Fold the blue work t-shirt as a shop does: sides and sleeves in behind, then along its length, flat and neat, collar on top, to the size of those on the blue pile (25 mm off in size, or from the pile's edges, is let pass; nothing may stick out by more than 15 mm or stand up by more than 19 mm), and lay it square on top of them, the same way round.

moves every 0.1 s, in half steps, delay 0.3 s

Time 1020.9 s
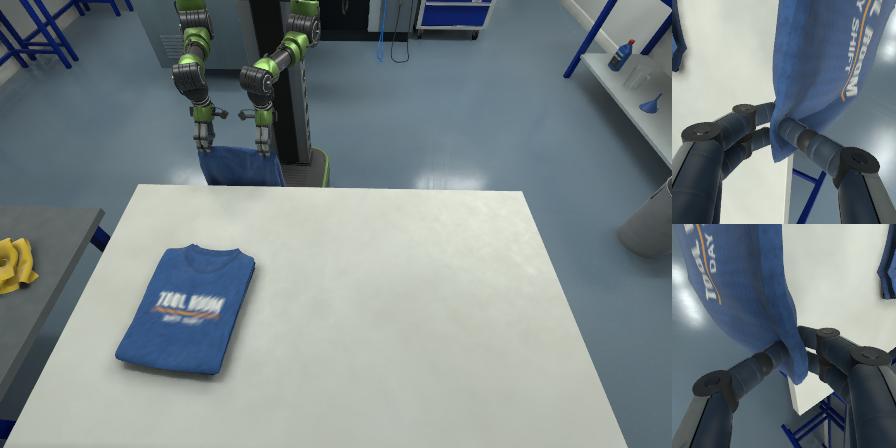C555 R387690464496585448493448415003t500497644i512516647m488517646e373633562 L438690460496586449507552585001t500504642i512488646m488485645e470633554

B556501499
B558502499
B561502500
B562501499
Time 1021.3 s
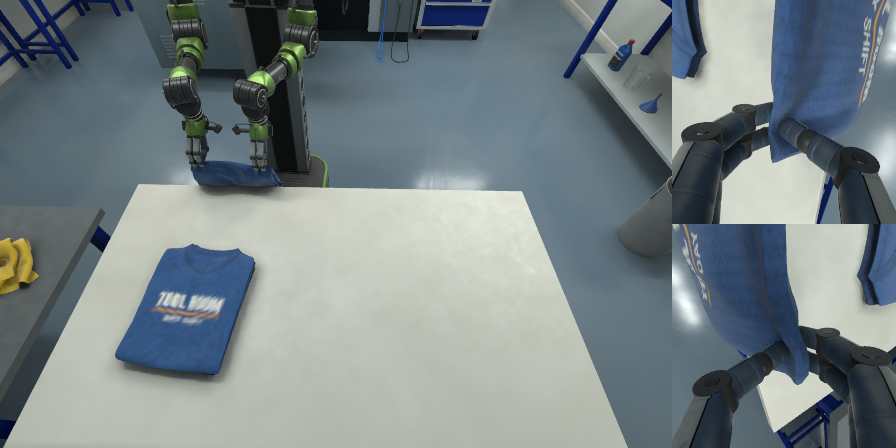C555 R385690445496586448492448415003t500497644i512516647m488517646e371633544 L437690440496586449507551585001t500504642i512487647m488485645e468633535

B563501499
B561501499
B560502499
B558501499
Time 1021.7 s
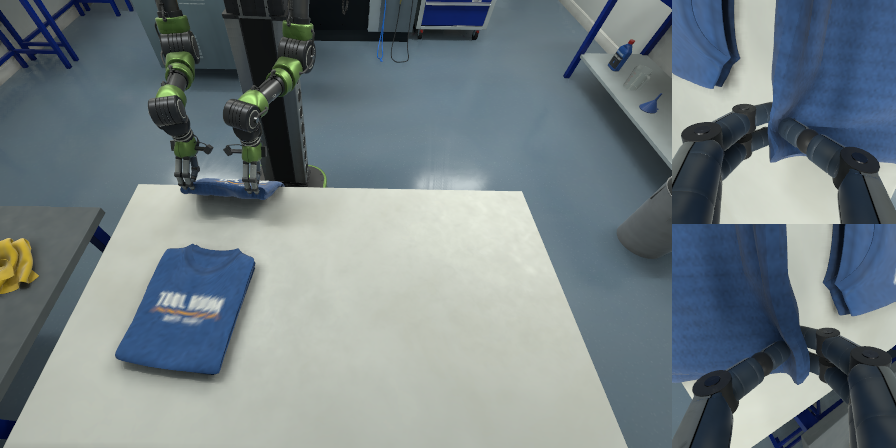C555 R384690420495586448492448415003t500497644i512516647m488517646e369633519 L435690416496586449508551585001t500504642i512487647m488485645e467633510

B556502499
B552501499
B548501499
B542501500
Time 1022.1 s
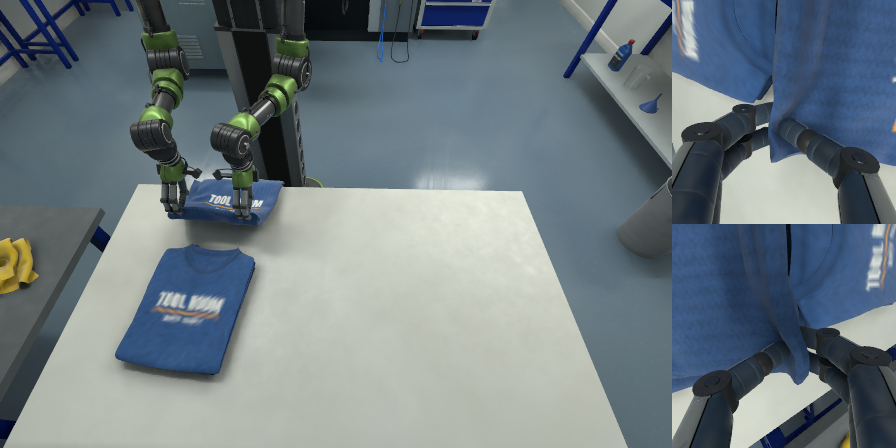C555 R381691396495586449492448415003t500497644i512516647m488517646e368633495 L432691391496586449508551585001t500504642i512487647m488485645e465633485

B537501500
B530501500
B524500499
B517500500
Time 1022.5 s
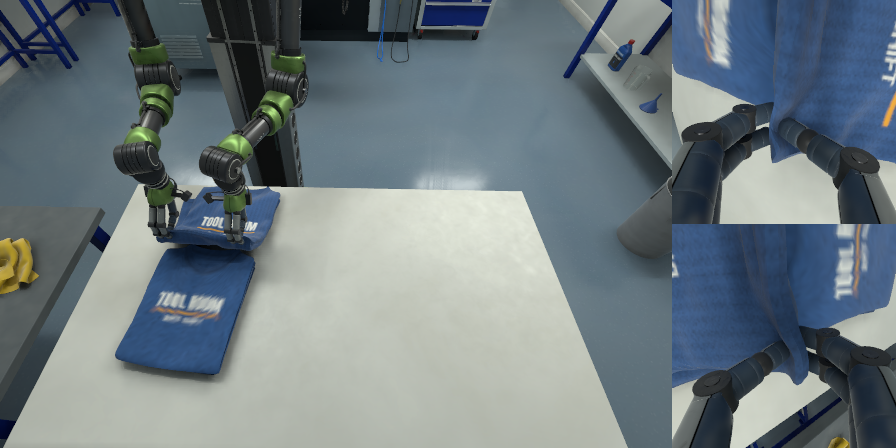C555 R380691376495586449492448415003t500497644i512516647m488517646e366633475 L431691371495586449508551585001t500504642i512487647m488485645e463633466

B510500500
hold
hold
hold
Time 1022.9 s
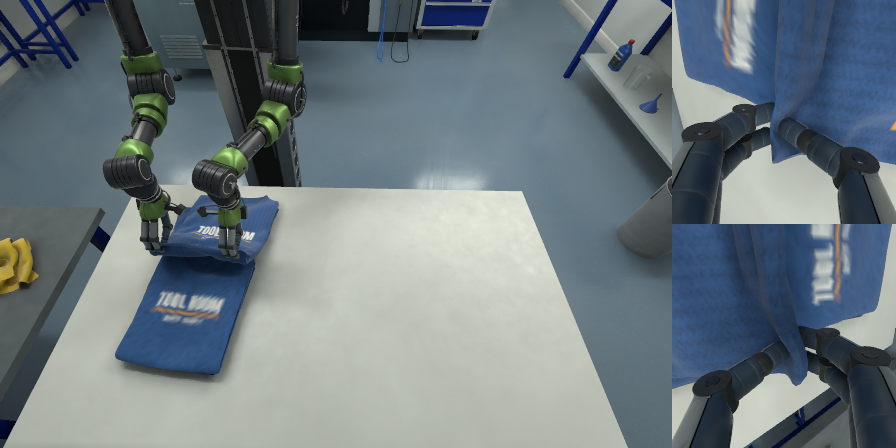C555 R379691366495586449492448415003t500497644i512516647m488517646e365633465 L430691361495586449508551585001t500504642i512487647m488485645e463633455

hold
hold
hold
B502500500
